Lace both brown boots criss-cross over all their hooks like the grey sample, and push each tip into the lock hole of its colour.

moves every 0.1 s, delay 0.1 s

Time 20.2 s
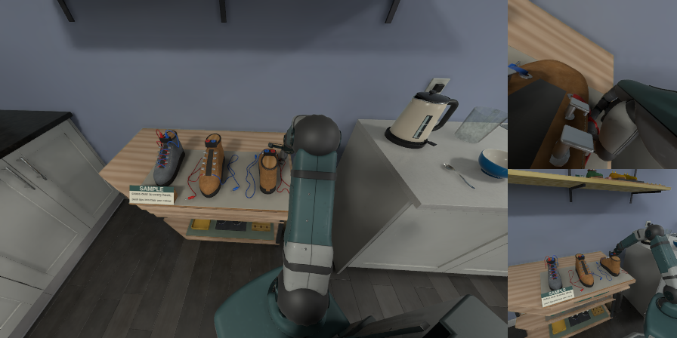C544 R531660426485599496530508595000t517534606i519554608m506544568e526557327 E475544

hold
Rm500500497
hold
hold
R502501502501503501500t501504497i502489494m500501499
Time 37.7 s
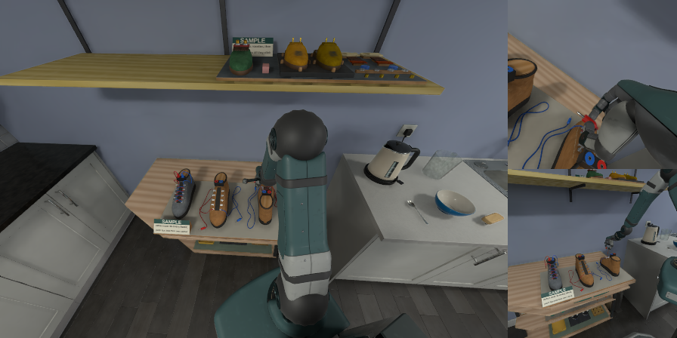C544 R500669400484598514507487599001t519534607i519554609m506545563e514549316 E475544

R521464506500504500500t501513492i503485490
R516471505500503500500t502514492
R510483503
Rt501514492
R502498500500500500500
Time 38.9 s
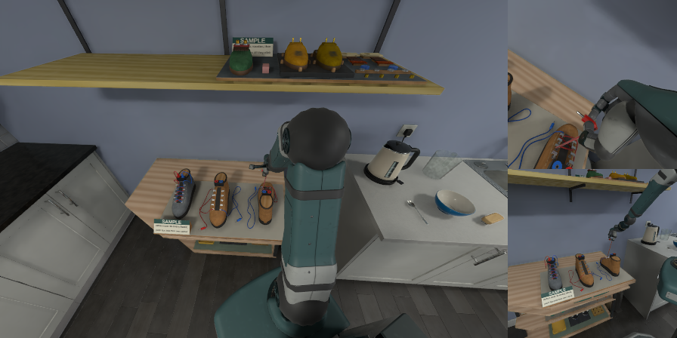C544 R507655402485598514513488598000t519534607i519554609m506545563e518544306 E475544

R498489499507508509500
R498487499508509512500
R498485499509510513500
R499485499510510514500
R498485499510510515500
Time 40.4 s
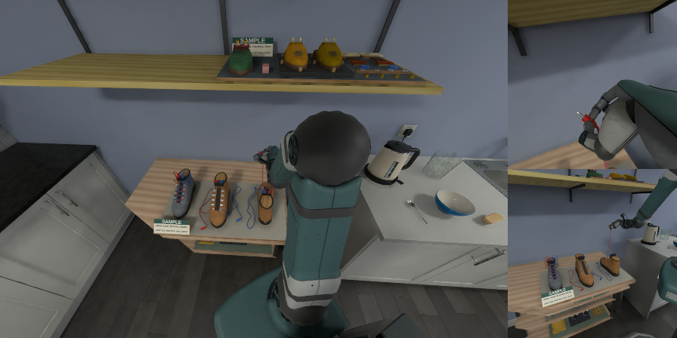C544 R502628404443551564565481573000t519534607i519554609m506545563e518539294 E475544

R501459501507504517500
R505452501504503513500
R511447501502503508500
R519446502501505503500
R528451503501506500500
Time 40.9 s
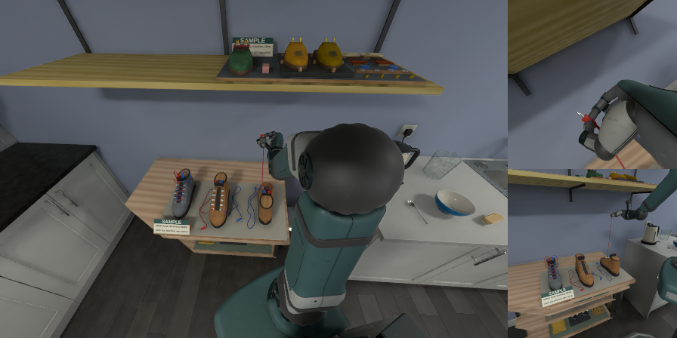C544 R503605404437529572574492567000t519534607i519554609m506545563e519537280 E475544

R539464504500509500500
R549478504500511500500
R555493504500512500500
R557504502500512499500
R557513497499512497500
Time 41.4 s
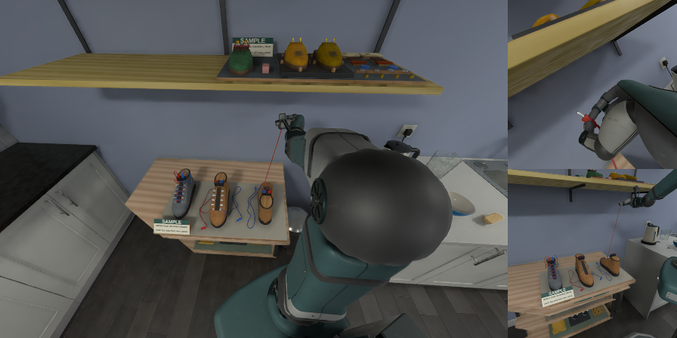C544 R524589406449528581583492555000t519534607i519554609m506545563e520536271 E475544

R555518491499511495500
R550523487497509490500
R544527486494507485500
R537530488491505483500
R532532490490503483500
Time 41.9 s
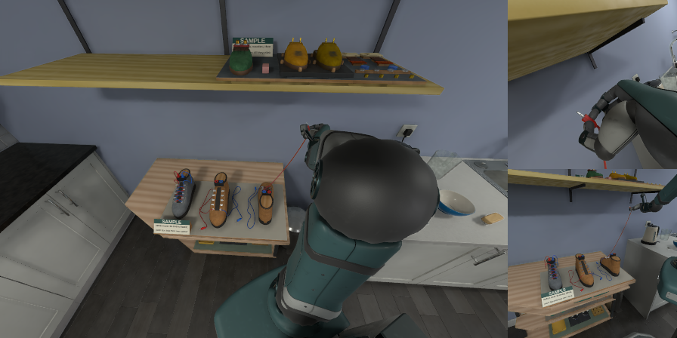C544 R550599403468537587590482541000t519534607i519554609m506545563e521536275 E475544

R527535493488502485500
R525537496486501486500
R524540497485500488500
R522543495484499489500
R519542490482498491500
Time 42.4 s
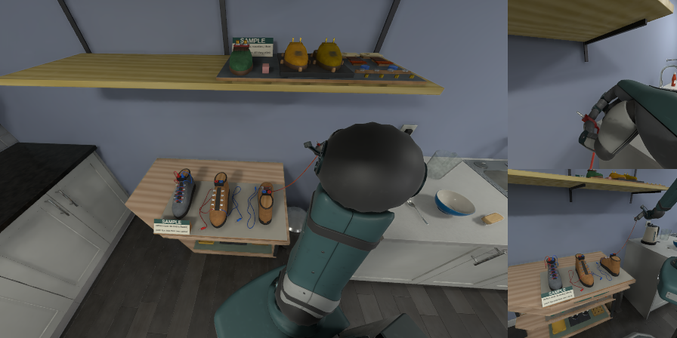C544 R564618399483562577584468544000t519534607i519554609m506545563e525538284 E475544

R514537485482498492500
R507528477482497493500
R501521470482496494500
R496512466481495495500
R493507465481494497500
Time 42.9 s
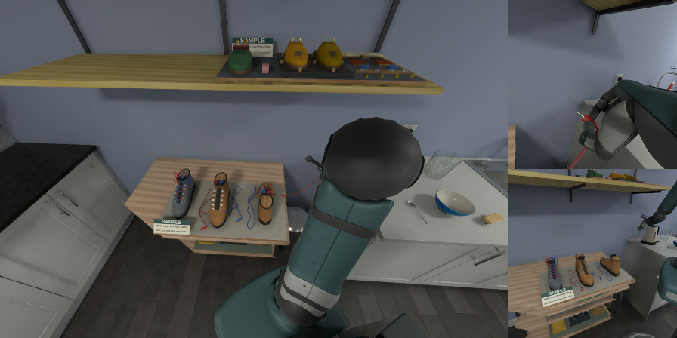C544 R570636389490584553577473558000t519534607i519554609m506545563e528538287 E475544

R489504466481493498500
R487501468481492499500
R484499470482491500500
R481499471482491501500
R478499472483490502500
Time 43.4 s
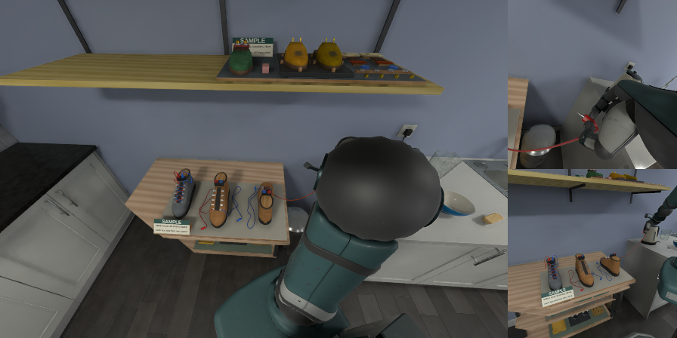C544 R564639370489597521567492573000t519534607i519554609m506545563e521536274 E475544

R474498473483490503500
R468496475484489504500
R463494477484488504500
R459490482486486504500
R456484488487485503500
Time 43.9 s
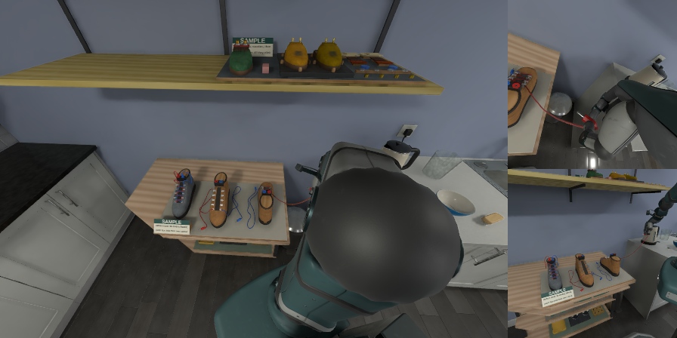C544 R549637355483598490552517584000t519534607i519554609m506545563e517537264 E475544

R455476496488484503500
R455469503489484502500
R455464510490483502500
R454462515491483501500
R450466518493482501500
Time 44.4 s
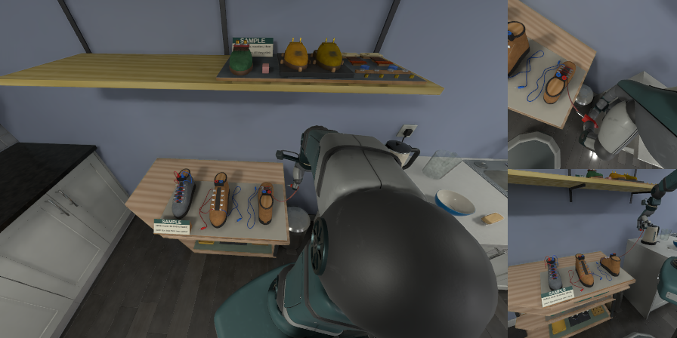C544 R529624352486593466526536589000t519534607i519554609m506545563e518537260 E475544

R446475520495482500500
R446490524497483500500
R451506530498486500500
R467523537499492500500
R485536541499498500500
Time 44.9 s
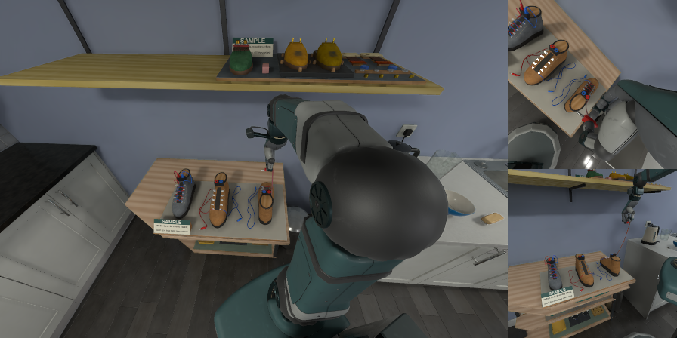C544 R506615362499589455498545589000t519534607i519554609m506545563e520536274 E475544

R500545536500503500500
R510550530501505500500
R518551524501506500500
R524550522501507500500
R528546524501508500500
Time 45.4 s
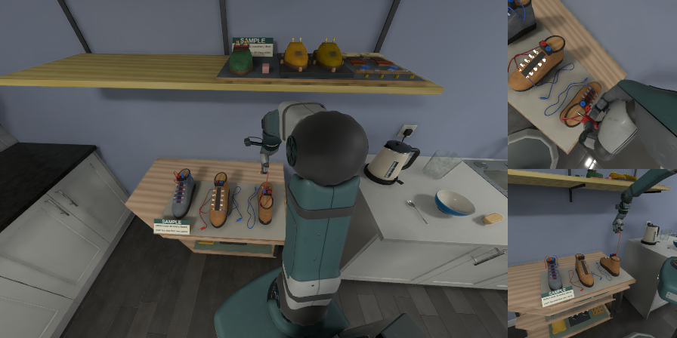C544 R506637379498589454501546589000t519534607i519554609m506545563e518540297 E475544

R530541526501508500500
R527532524501507500500
R521524520501505500500
R512513511
R505505504501501500500t501515491i503484488
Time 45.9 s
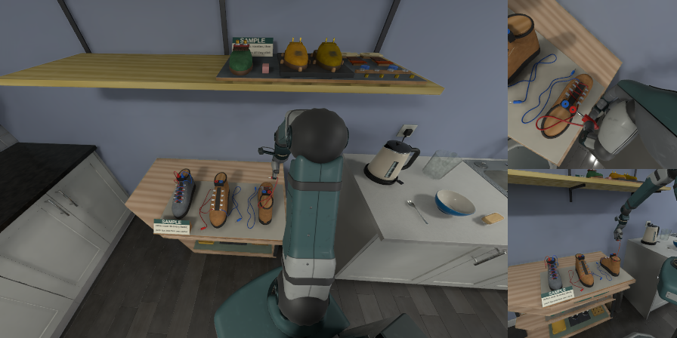C544 R519656390492589454511547588000t519534607i519554609m506545563e521547313 E475544

Rt501511494i502487491m500501499
Rt501507496i502491494
hold
Ri500490493
Ri496490493
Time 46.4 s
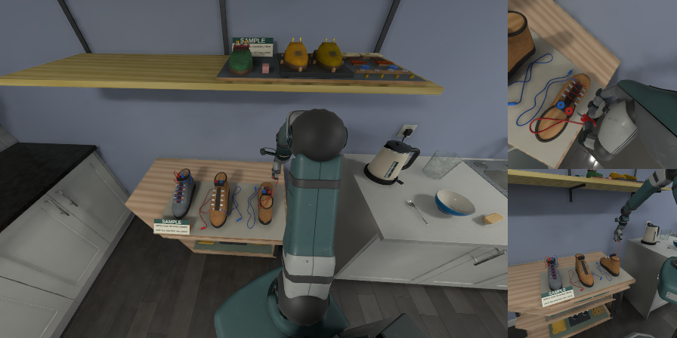C544 R520657391492589455512546588001t519534607i525553609m506546562e522548315 E475544

hold
Ri501490494
hold
hold
hold
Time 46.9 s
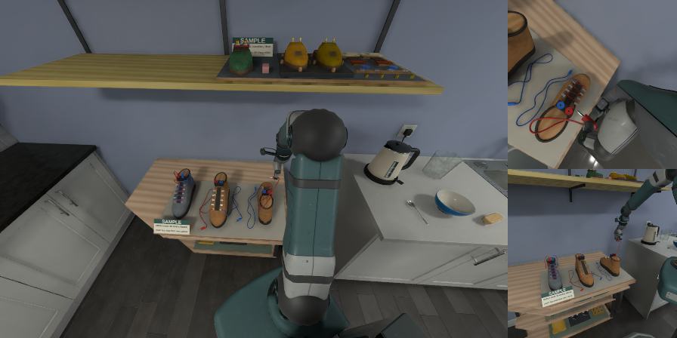C544 R520657391492589455512546588001t520534607i519554609m506546562e522548315 E475544

hold
hold
R500502501503497499500
R500503502506493498500i502491495
R500504502509489497500
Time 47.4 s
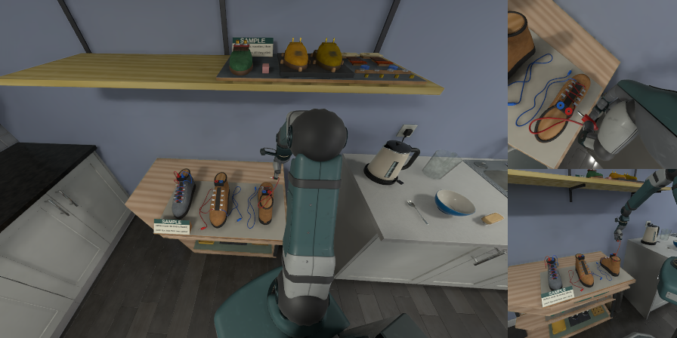C544 R520657391493590456511544589001t520534607i519554609m506546562e522548314 E475544

R499505503511487496500
R499506503511486496500
R499506503511486495500
R499505503512486494500t500507496i500491494
R499505503513486494500
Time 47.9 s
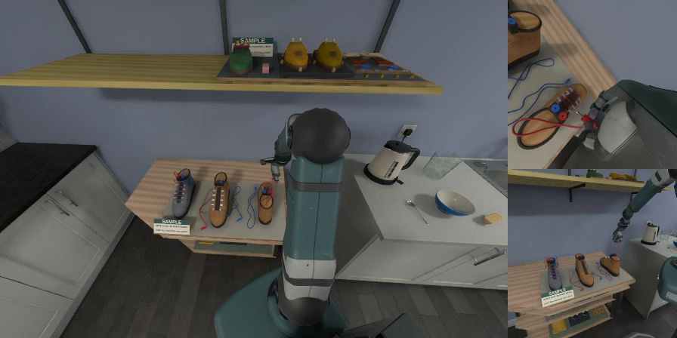C544 R521660393507596473492528596001t520534607i521554609m506546562e521546311 E475544

R499505503512486493500
R498505503512486493500
R498504502512487493500
R498504501512487492500
R498504501512487492500
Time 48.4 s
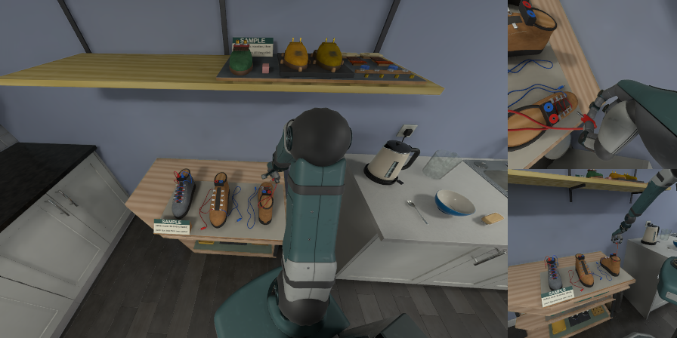C544 R520663396523597498470509595001t519534607i522554609m506546562e520545309 E475544

R497505502512488491500
R497505501512488491500
R497505500512488490500
R497504499512489490500
R497505499512490490500
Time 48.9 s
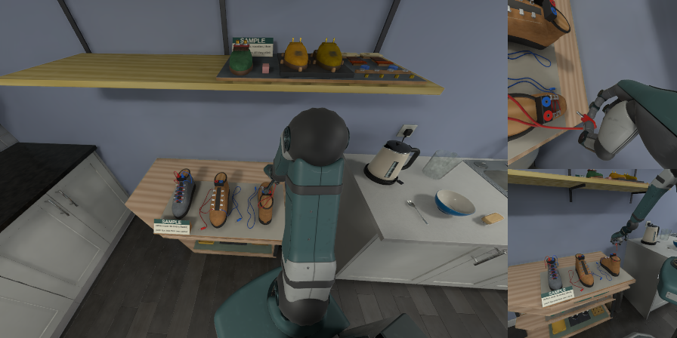C544 R520665398536590525450496587001t519534607i522554609m506546562e519545310 E475544

R497505499512490489500
R497505499512490489500
R496505499513490489500
R496506498513491488500
R497506498513492488500t502507496
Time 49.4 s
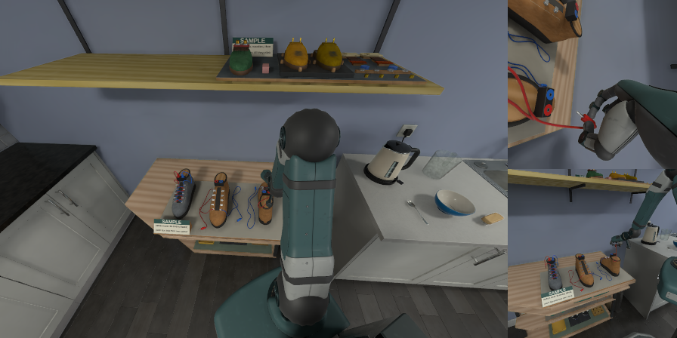C544 R518666398545574551434489574001t519534607i522554609m506546562e518548315 E475544

R497506498513492488500
R497506497513493488500
R496507497513493487500
R496507497513494487500
R497508497513494487500
